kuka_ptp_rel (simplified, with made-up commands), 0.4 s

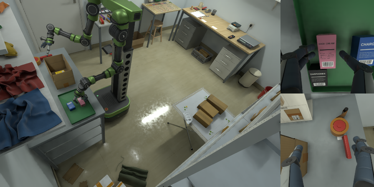R joints 36 11 99 53 -103 57, 571 -409 191, 57 0 -82, 0 -100 0, 126, tips 0 -75 145, 12 74 146, -12 74 147. L joints 5 -8 100 5 -53 166, 484 256 35, 1 7 -100, 99 -10 0, 63, tips 0 41 145, 12 -40 147, -12 -39 147. Torso joints 715. Base. Camera 698 1181 1333, -47 -43 -77, -80 58 16

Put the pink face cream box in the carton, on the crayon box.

L: PTP_REL {A1 0.00, A2 -0.01, A3 -0.10, A4 0.01, A5 0.11, A6 -0.01}
L: GRIP(52.2)
L: SET_thumb({thumb_x 0.0, thumb_y -8.2, thumb_z 0.0})
L: SET_index({index_x 0.0, index_y 8.7, index_z 0.0})
L: SET_middle({middle_x 0.0, middle_y 8.3, middle_z 0.0})
